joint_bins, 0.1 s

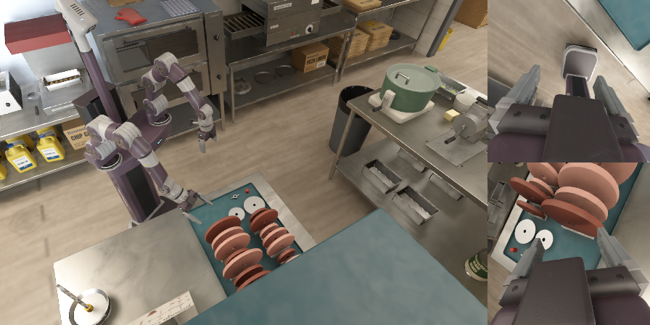R joints -1 28 38 90 -21 -26 25, 594 -142 218, 72 17 -68, 7 -98 -18, 94. L joints 0 13 18 112 0 37 0, 397 187 288, 0 0 -100, 0 -100 0, 94. Torso joints 812. Base. Camera 1130 -683 1398, -34 57 -75, 86 51 0

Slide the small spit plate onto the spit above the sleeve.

122 142 121 118 113 134 136 255 128 128 128 128 128 128 128 255 128 128 128 128
